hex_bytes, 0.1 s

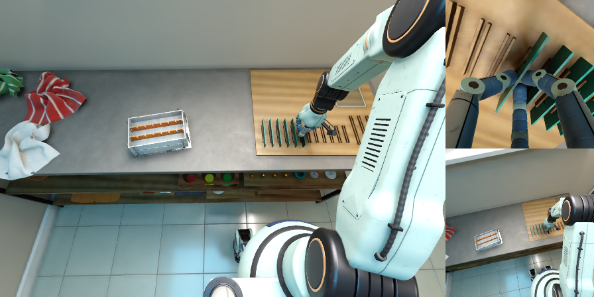R 321 701 415, 0 100 -1, -100 0 0, 7, tips 0 -12 147, 9 6 147, -9 6 147. Base. Camera 739, 0 90 43, 100 0 0

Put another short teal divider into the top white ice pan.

800800800800800800FFF8007D87FC7E67EC7F68117F77F6800800800
